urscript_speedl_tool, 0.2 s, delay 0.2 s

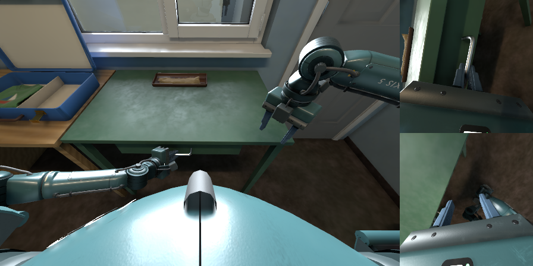R 219 321 274, -1 100 0, 65 0 -76, 60. L -109 538 334, 41 55 73, -2 81 -59, 10. Base. Head 0 50. Camera 1208, 0 76 65, 100 0 0

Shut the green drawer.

speedl(in_tool([0.000, 0.000, 0.000, 0.00, 0.00, 0.00]), a=5) # right
rq_move(117) # right
speedl(in_tool([0.020, 0.034, -0.044, -0.02, 0.03, -0.04]), a=5) # left
rq_move(255) # left
set_base([0.000, 0.000, 0.00])
set_head([0.00, 0.00])
